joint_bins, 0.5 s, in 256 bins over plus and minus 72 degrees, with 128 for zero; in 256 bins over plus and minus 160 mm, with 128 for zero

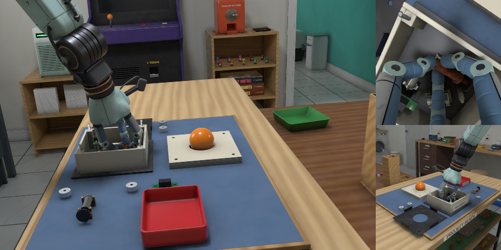R joints 3 25 114 41 25 49, 480 41 38, 22 26 -94, 5 -97 -25, 8, tips 0 -11 145, 12 5 145, -11 6 146. Torso joints 256. Base. Camera 583 -799 388, 4 94 -35, 100 -7 -6

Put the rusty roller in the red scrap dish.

129 119 125 115 138 142 15 128 128 128 128 128 129 128 128 128 128 128 128 128
